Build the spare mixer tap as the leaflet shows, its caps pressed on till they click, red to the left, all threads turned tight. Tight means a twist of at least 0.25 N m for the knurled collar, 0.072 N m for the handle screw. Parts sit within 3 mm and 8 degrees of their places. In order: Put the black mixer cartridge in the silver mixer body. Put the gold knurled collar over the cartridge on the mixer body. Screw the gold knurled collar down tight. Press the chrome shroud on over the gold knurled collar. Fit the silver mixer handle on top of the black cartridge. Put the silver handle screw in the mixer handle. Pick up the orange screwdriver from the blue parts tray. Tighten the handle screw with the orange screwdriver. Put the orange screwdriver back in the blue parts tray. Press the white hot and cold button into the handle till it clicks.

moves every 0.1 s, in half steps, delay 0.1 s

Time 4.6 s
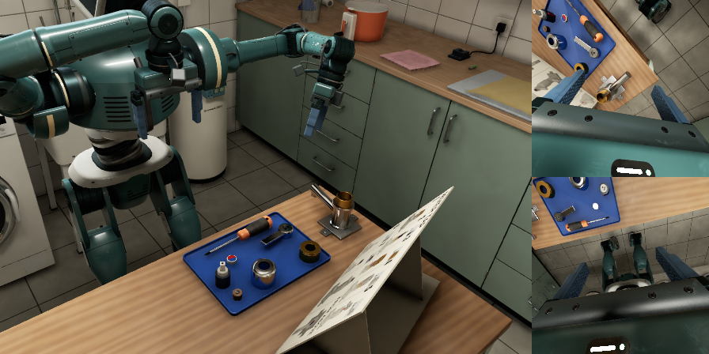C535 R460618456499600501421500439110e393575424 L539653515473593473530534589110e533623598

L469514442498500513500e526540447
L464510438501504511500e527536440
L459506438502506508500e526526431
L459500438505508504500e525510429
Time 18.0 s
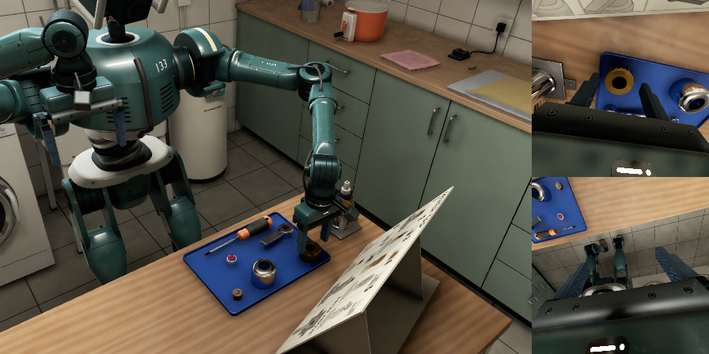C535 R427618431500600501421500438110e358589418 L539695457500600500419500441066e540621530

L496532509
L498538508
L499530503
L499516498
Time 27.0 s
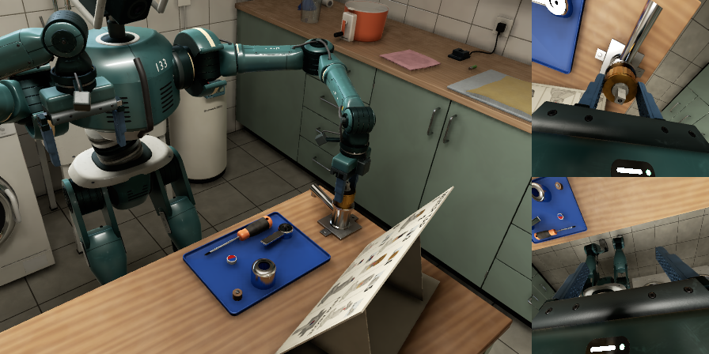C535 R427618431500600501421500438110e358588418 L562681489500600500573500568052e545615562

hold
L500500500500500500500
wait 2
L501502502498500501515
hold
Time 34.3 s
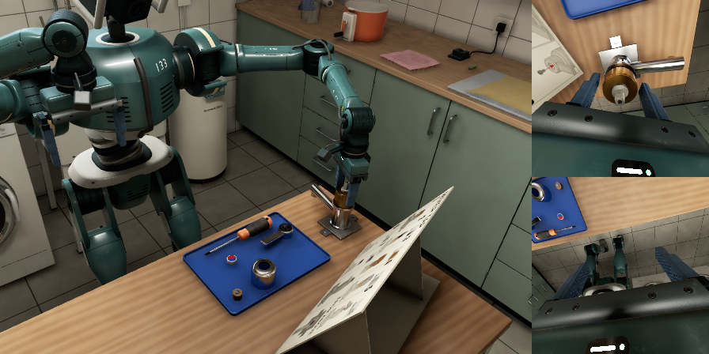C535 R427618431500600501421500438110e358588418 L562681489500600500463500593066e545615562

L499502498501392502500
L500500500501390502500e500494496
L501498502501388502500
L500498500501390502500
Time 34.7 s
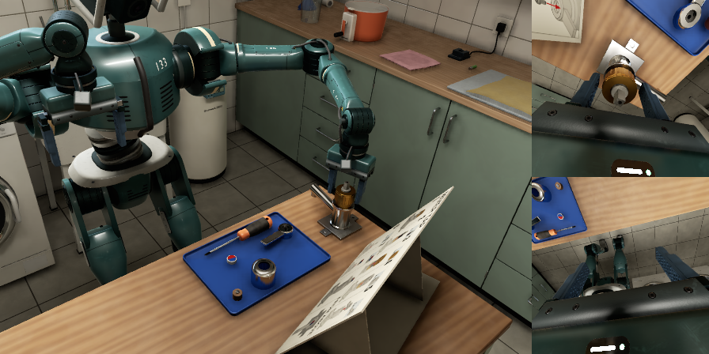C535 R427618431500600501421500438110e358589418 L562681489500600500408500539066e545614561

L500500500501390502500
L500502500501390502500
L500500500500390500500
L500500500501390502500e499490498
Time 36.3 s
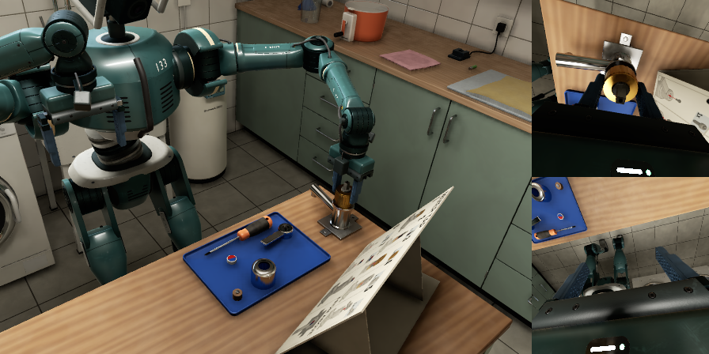C535 R427618431500600501421500438110e358588418 L562681489500600500559500419052e544613561

L500502500499588498500
L500502500499610498500e500500500
L500502500499616498500
L502502499498616496500
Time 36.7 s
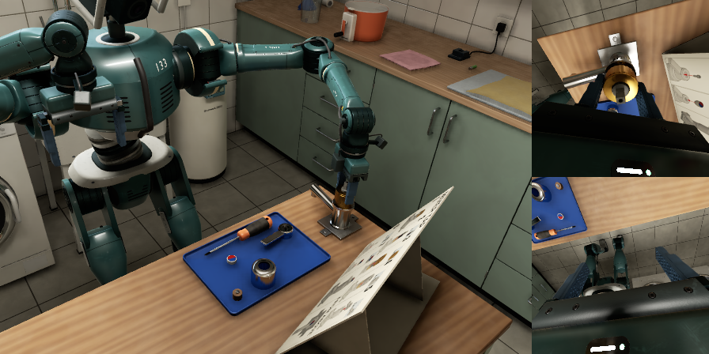C535 R427618431500600501421500438110e358588418 L561681489500600500500500400052e544614561

L502502499498616496500
L501502497499614498500e499498503
L501502497499614498500
L501502497499616498500
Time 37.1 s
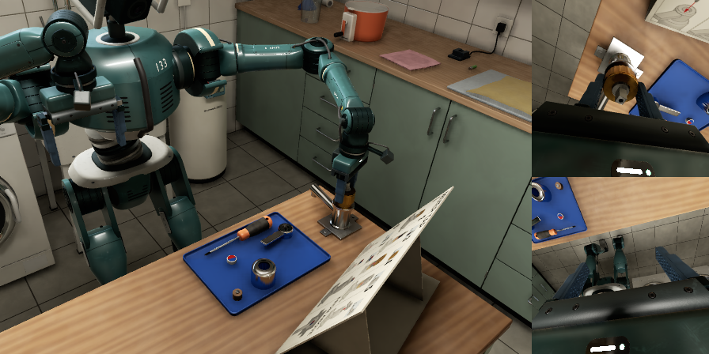C535 R427618431500600501421500438110e358588418 L562681489500600500426500433052e544614561

L500500496497616499500
L498500496497614499500
L498500496497614499500e500500500
L498500496499616498500
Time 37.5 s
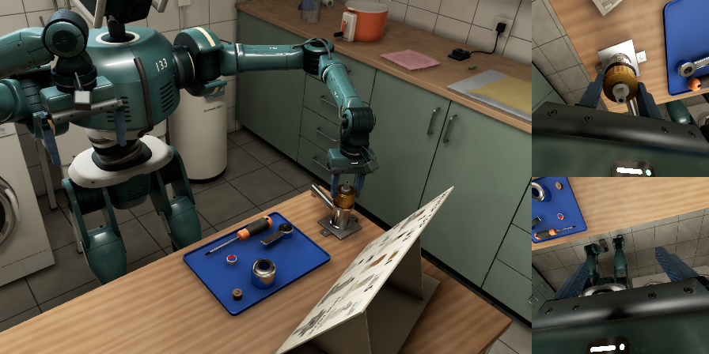C535 R427618431500600501421500438110e358588418 L562681489500600500401500511052e545615562

L498500496498616496500
L496500497498616496500
L496500497497614499500e500498500
L496500497497614499500
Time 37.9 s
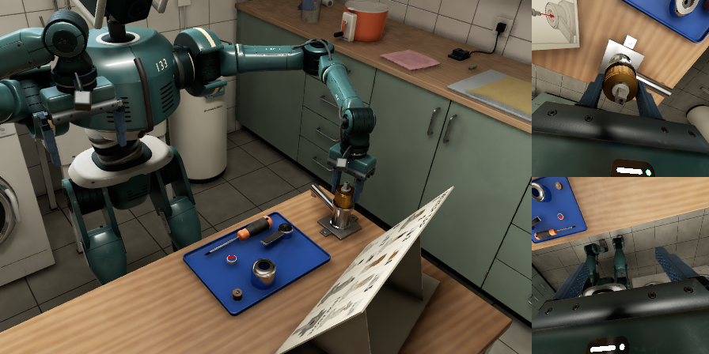C535 R428618431500600501421500438110e358588418 L562681489500600501442500582052e545615561

L495500498497614499500
L495500498497616499500
L495500498497616499500
L496500500497616499500e500498500
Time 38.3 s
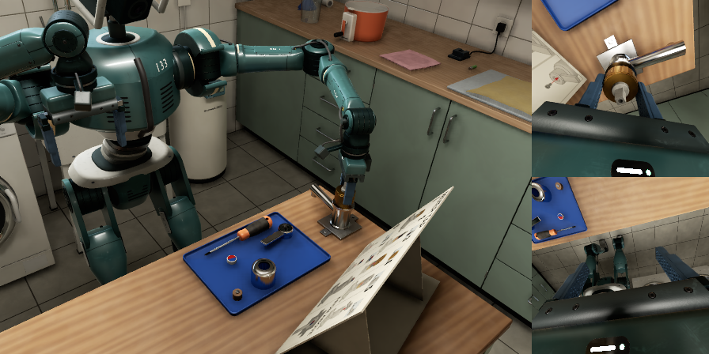C535 R428618431500600501421500438110e358588418 L562681489500600501521499598051e545616561

L496500500497608499500
L496500500498568501500
L496500500500526500500
hold
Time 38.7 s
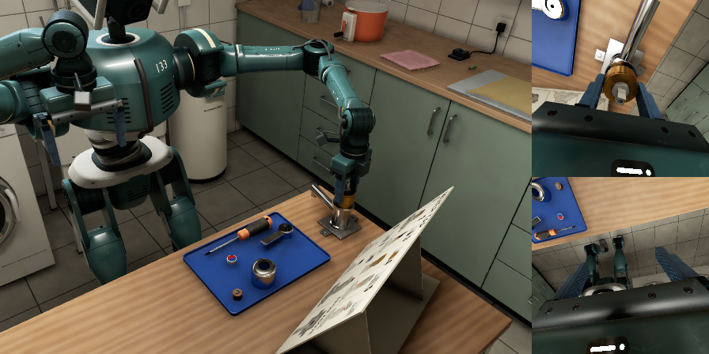C535 R427618431500600501421500438110e358589418 L562682489501600500574500567051e545616562

hold
L496500502501500502515
hold
hold
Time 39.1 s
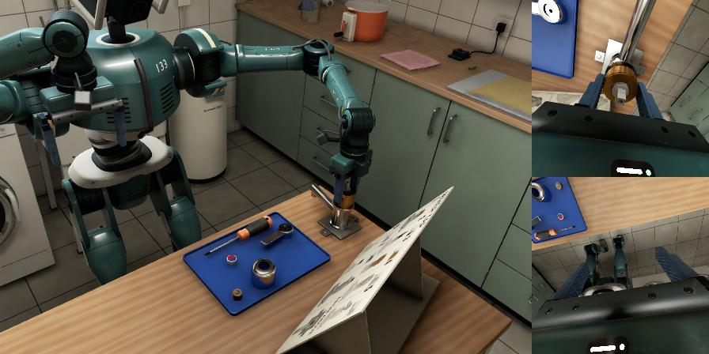C535 R427618431500600501421500438110e358589418 L562682489500600500575500567060e545616562

hold
L500500500500492500500
L500500500500450500500
L500500500500406500500
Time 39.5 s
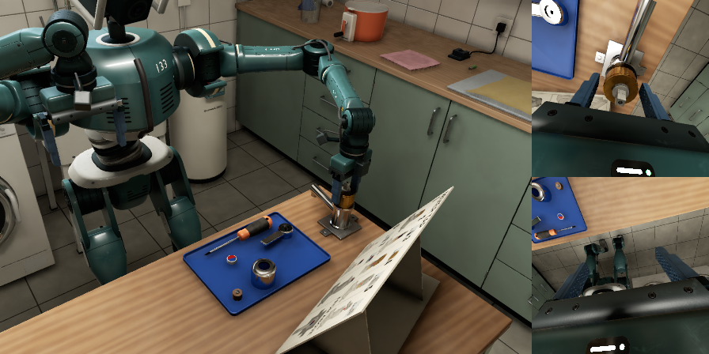C535 R427618431500600501421500438110e358589418 L562682489500600500570500571066e545616562

L500500500501384502500
L499500498499380503500e500496500
L499500498499380503500
L500500500501380502500
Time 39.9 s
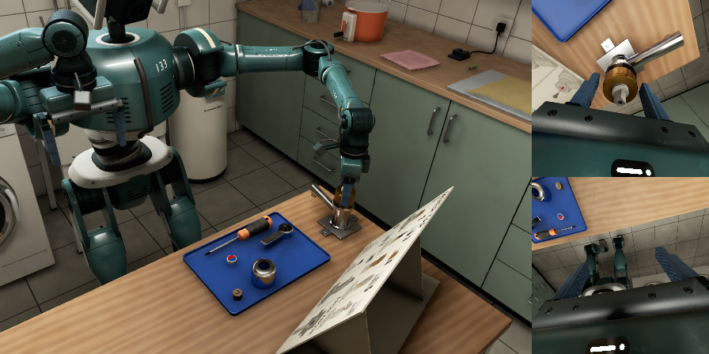C535 R427618431500600501421500438110e358588418 L561681488500600500494500600066e545615562

L500502500501380502500e499492498
L500500500501378502500
L500498500501378502500
L500500500499378503500
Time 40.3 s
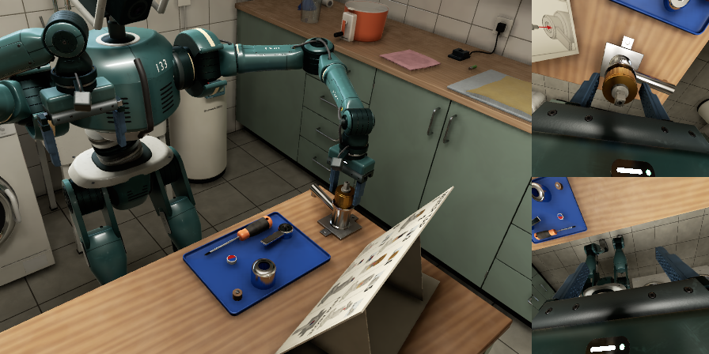C535 R427618431500600501421500438110e358589418 L561681489500600500419500559066e544614561

L500500500499380503500
L500500500501380502500
L500500500501380502500e500496500
L500500500501380502500
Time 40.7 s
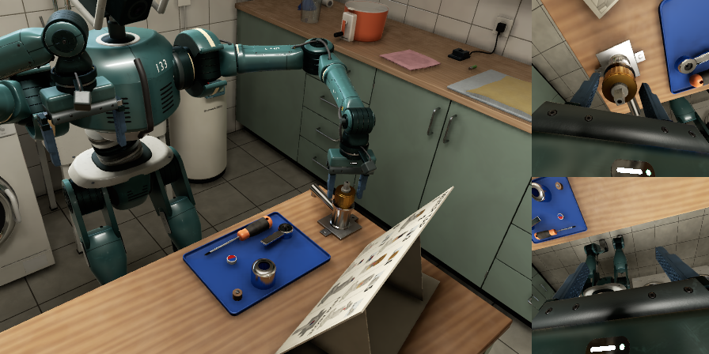C535 R427618431500600501421500438110e358588418 L561682489500600500403500474066e545615561

L500500500501380502500
L500500500501378502500e499492498
R500500500 L500500500501380502500
L500500500501380502500
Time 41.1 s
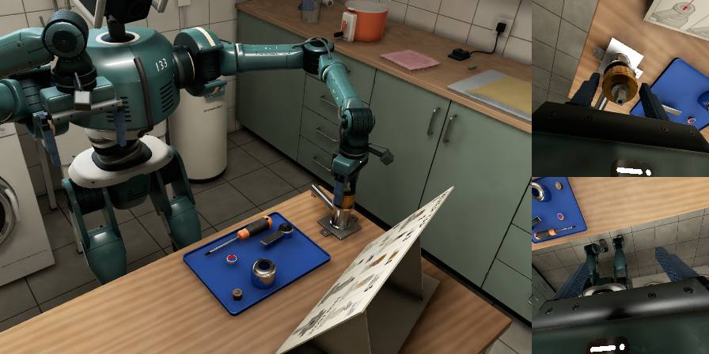C535 R427618431500600501421500438110e358589418 L562682489500600500458500409066e544613561

L500500500501378502500
L500500500501378502500
L500500500501380502500
L501500502501380502500e499494503
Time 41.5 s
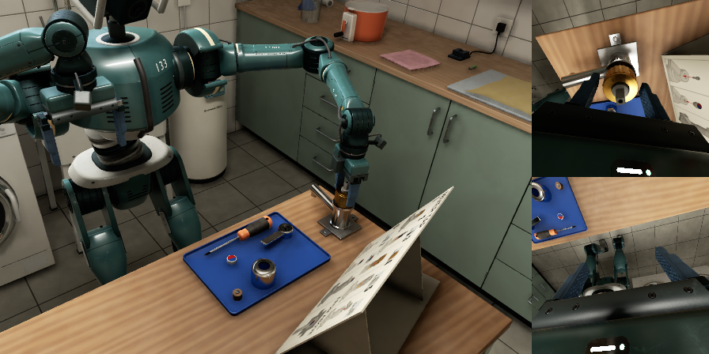C535 R427618431500600501421500438110e358589418 L561682489500600500544500410066e544614561

L500500500501378502500
L500500500501386502460
L500500500501428502460
L500500500500472500460
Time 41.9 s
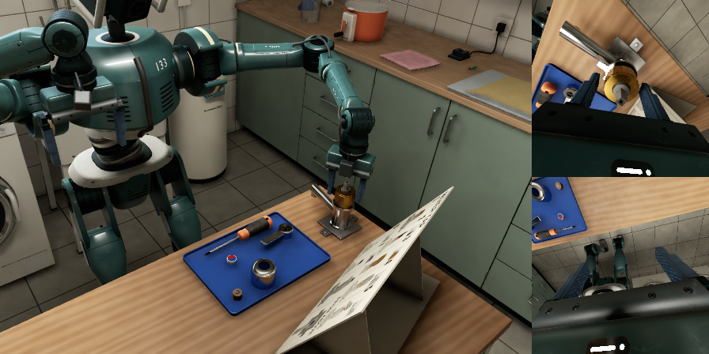C535 R427618431500600501421500438110e358588418 L561682489500600500596500471061e544613561

L500500500500496500460
L498500501500502500490
L498500501500502500490
L498500501500508500490
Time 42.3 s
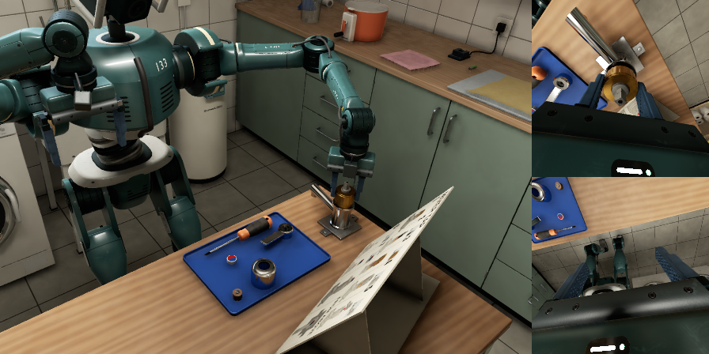C535 R427618431500600501421500438110e358588418 L562682489500600500597500476051e544613561

L498500501500548500500
L498500501499592498500e500498500
L498500501499614498500
L498500501499618498500
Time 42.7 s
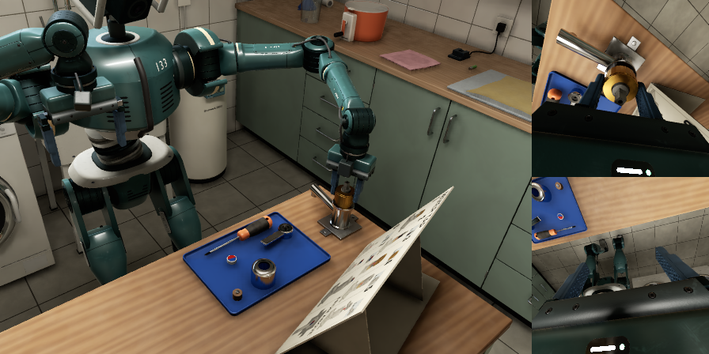C535 R427618431500600501421500438110e358588418 L562682489500600500571500429051e544613561

L498500501498618496500
L500500500498618496500
L500500500496620497500e500498500
L499500498496618497500
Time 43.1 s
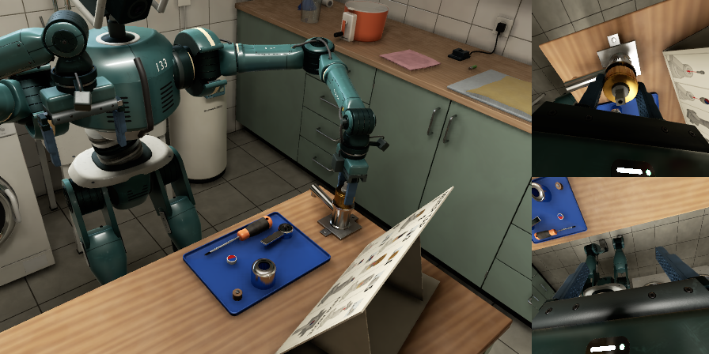C535 R427618431500600501421500438110e358589418 L562682489499600501492501400051e544614561

L499500498496616497500
L499500498496616497500
L499500498495618498500
L499500498496618500500e500500504
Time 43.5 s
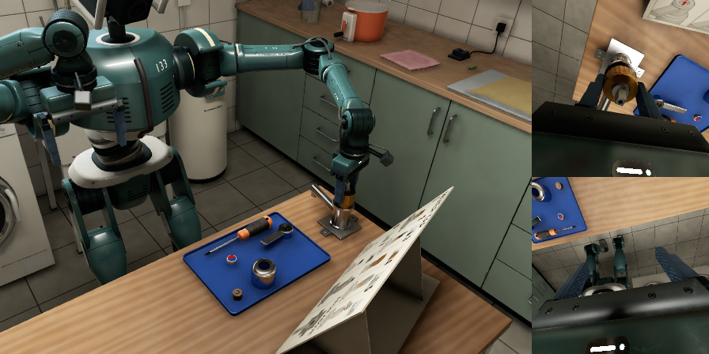C535 R427618431500600501421500438110e358589418 L562682489501600501420501440051e545615561

L499500498497616499500
L498500496497616499500
L496500497497616499500
L496500497497618499500
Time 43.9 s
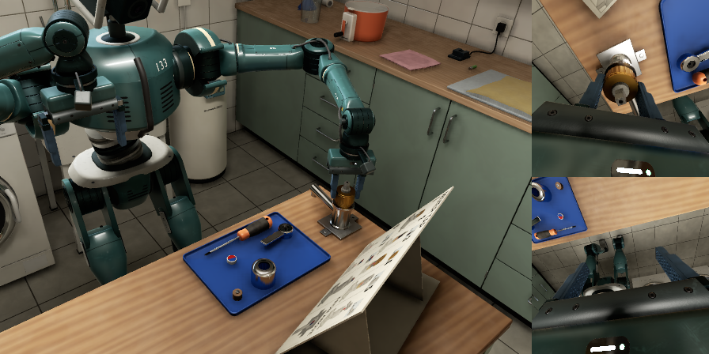C535 R428618431500600501421500438110e358588418 L562682489500600500402500521051e545615562

L496500497499618498500e499498503
L496500497499618498500
L496500497498618496500
L496500497498618496500
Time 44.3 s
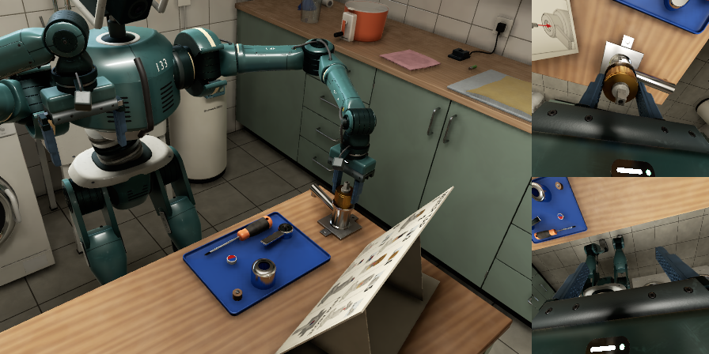C535 R428618431500600501421500438110e358588418 L562682489500600501452499588051e545615561

L495500498496618497500e500500504
L495500498497616499500
L496500500497618499500
L496500500497610499500
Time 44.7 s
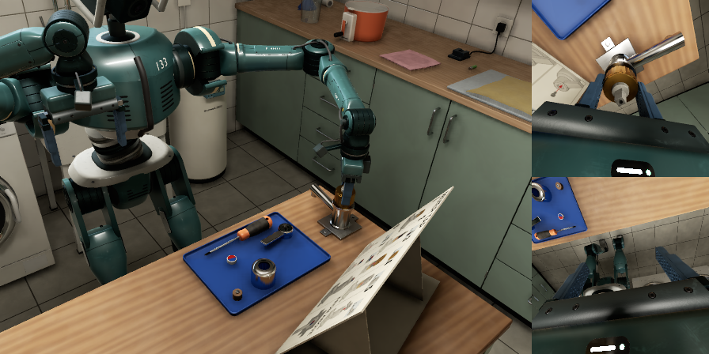C535 R428618431500600501421500438110e358588418 L562682489500600501535499594051e545616561

L496500500497568499500
L499500498497528499500
hold
hold
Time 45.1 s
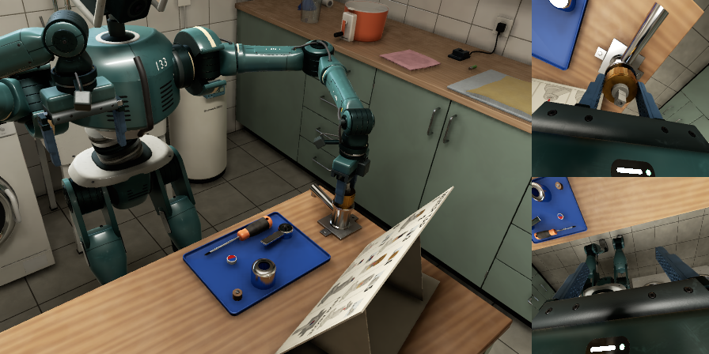C535 R427618431500600501421500438110e358588418 L562682489501600501560499580051e545616562

L499500498498506501515
hold
hold
hold
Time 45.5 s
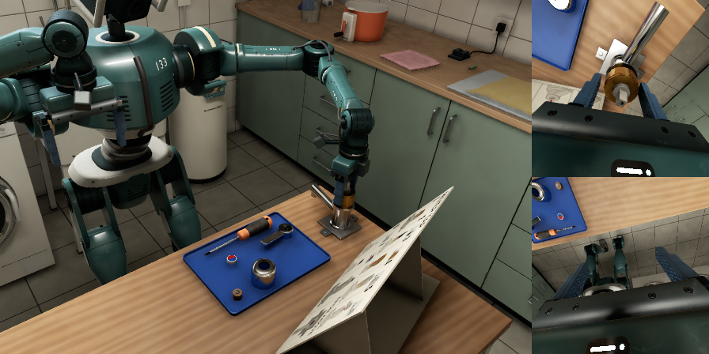C535 R427618431500600501421500438110e358588418 L561682488500600500561500579066e545616561

hold
hold
L498476501
L497450499e498478501
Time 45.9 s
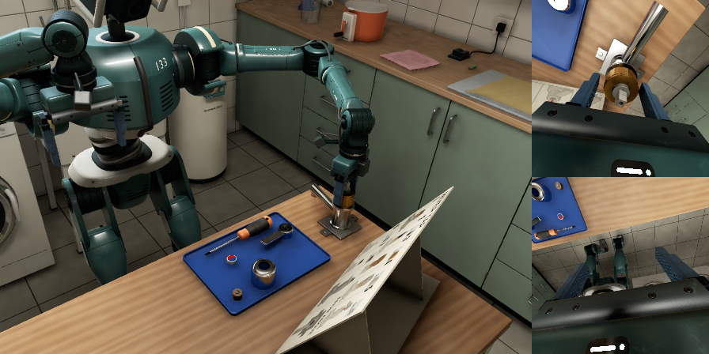C535 R427618431500600501421500438110e358588418 L561680489500600500562500579066e545616562

L491428491e498472496
L480426479500502500503e498472488
L460444460
L442472443
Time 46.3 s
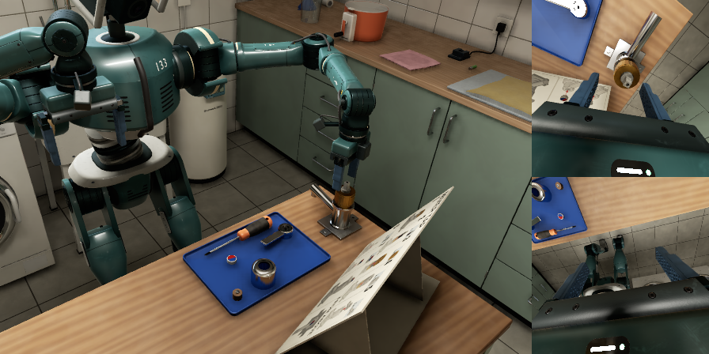C535 R427618431500600501421500438110e358588418 L557666484501600500562500578069e544610559

L430500429501500502500
L424518423
L423534421
L427540424500500500503e486504419
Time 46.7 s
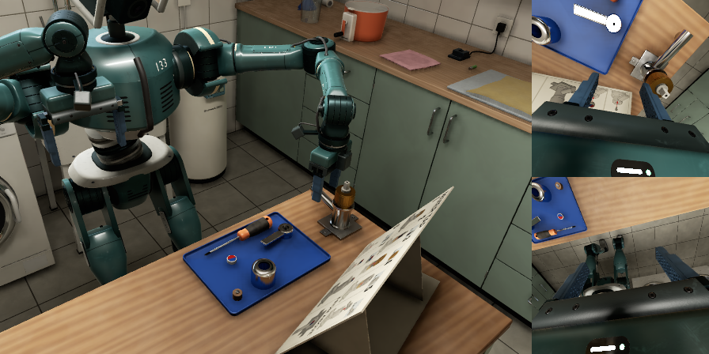C535 R427618431500600501421500438110e358588418 L541669468500600500562500578069e543610544

L428546425
L428548425
L426552426498502501500
L429552427
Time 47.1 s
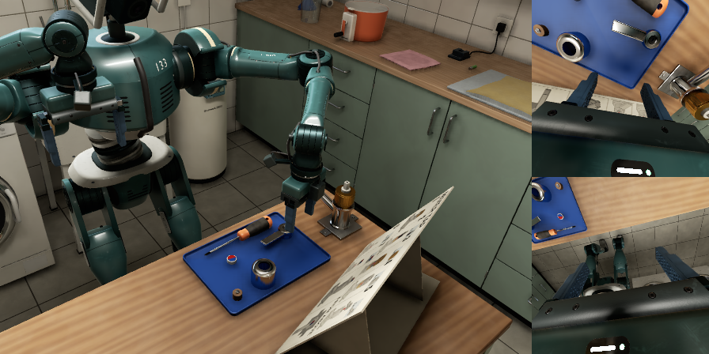C535 R427618431500600501421500438110e358588418 L526679453500600500563500578072e538613526

L432552430
L435548435
L447538449
L465526464500500500500
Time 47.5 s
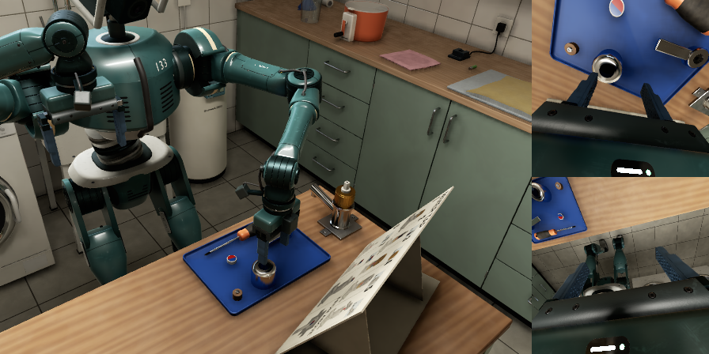C535 R427618431500600501421500438110e358588418 L512689439500600500563500578072e530619511

L483512482
hold
hold
hold
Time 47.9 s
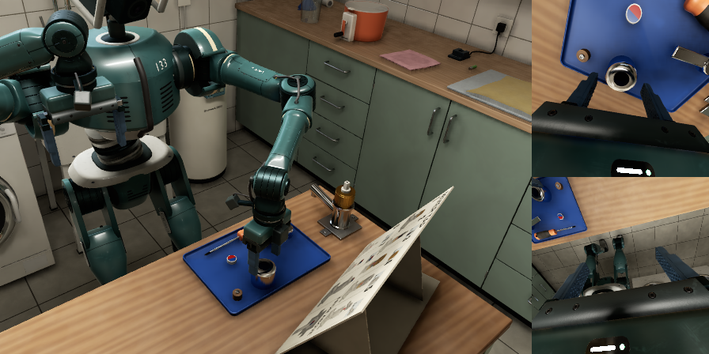C535 R427618431500600501421500438110e358588418 L510691437500600500563500578072e528620509

L499520503
L499540503
L499544503
L500532500
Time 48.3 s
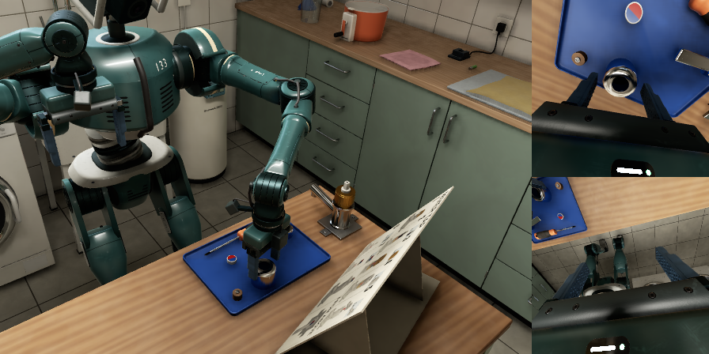C535 R427618431500600501421500438110e358588418 L510697437500600500563500578072e528624508

L500516500
L500506500
hold
L500500500500500500460
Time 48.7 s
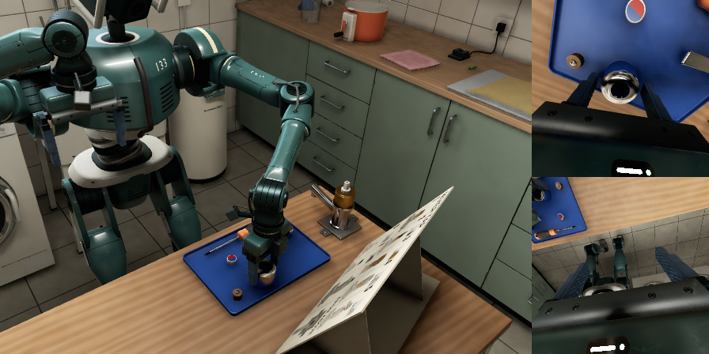C535 R427618431500600501421500438110e358588418 L510699437500600500563500578072e528625508

L500498500500500500460
L500498500500500500460
L500500500500500500460
L500500500500500500490
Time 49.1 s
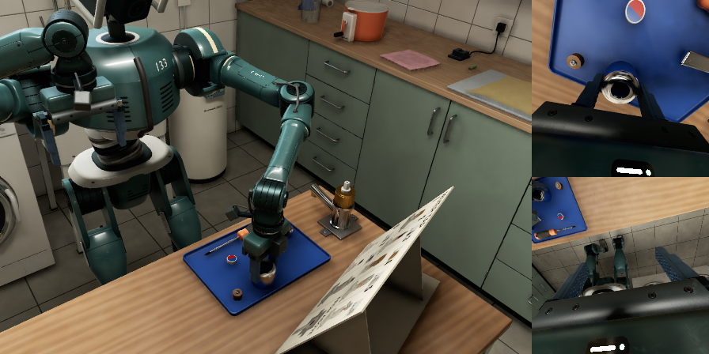C535 R427618431500600501421500438110e358588418 L510699437500600500563500578056e528625508

L500500500500500500490
L500500500500500500490
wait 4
L502474504
L507444508
Re500500500 L523418522e523450531
L540410540e532448546
